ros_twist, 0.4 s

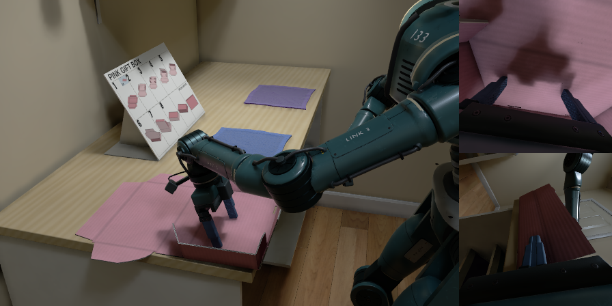R 356 -4 843, 46 89 5, -8 -2 100, 0. L 485 142 817, -30 1 -95, -2 -100 0, 110. Base. Camera 221 987 1441, 25 -86 -44, -96 -27 -2

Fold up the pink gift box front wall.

right_twist: {linear: {x: 0.000, y: -0.001, z: 0.009}, angular: {x: 0.01, y: -0.07, z: 0.02}}
right_gripper: {position: 0.015}
left_twist: {linear: {x: 0.002, y: 0.001, z: -0.004}, angular: {x: 0.00, y: 0.00, z: 0.00}}
left_gripper: {position: 0.110}
cmd_vel: {linear: {x: 0.000, y: 0.000}, angular: {z: 0.000}}
